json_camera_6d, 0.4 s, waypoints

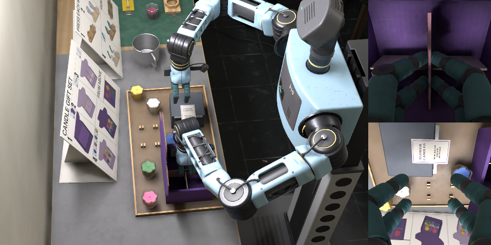R -15 -102 1947, -3 62 78, 12 78 -61, 50, tips 19 -33 131, 19 33 131, -19 33 131, -19 -33 131. L 3 158 1921, -3 62 78, 11 78 -62, 0, tips 19 7 131, 19 -7 131, -19 -7 131, -19 7 131. Base. Camera 1663, 2 -62 -79
{"right": {"position": [-0.015, -0.102, 1.947], "rotation": [0.993, -0.076, 0.094, 0.118, 0.780, -0.614], "gripper": 0.050, "thumb": [0.019, -0.033, 0.131], "index": [0.019, 0.033, 0.131], "middle": [-0.019, 0.033, 0.131], "ring": [-0.019, -0.033, 0.131]}, "left": {"position": [0.003, 0.158, 1.921], "rotation": [0.993, -0.071, 0.090, 0.112, 0.779, -0.617], "gripper": 0.000, "thumb": [0.019, 0.007, 0.131], "index": [0.019, -0.007, 0.131], "middle": [-0.019, -0.007, 0.131], "ring": [-0.019, 0.007, 0.131]}, "base": [0.000, 0.000, 0.000]}

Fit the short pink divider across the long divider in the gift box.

{"right": {"position": [-0.015, -0.101, 1.946], "rotation": [0.993, -0.077, 0.094, 0.118, 0.779, -0.616], "gripper": 0.050, "thumb": [0.019, -0.033, 0.131], "index": [0.019, 0.033, 0.131], "middle": [-0.019, 0.033, 0.131], "ring": [-0.019, -0.033, 0.131]}, "left": {"position": [0.004, 0.164, 1.928], "rotation": [0.992, -0.079, 0.094, 0.120, 0.784, -0.609], "gripper": 0.000, "thumb": [0.019, -0.001, 0.127], "index": [0.019, 0.005, 0.125], "middle": [-0.019, 0.005, 0.125], "ring": [-0.019, -0.004, 0.125]}, "base": [0.000, 0.000, 0.000]}
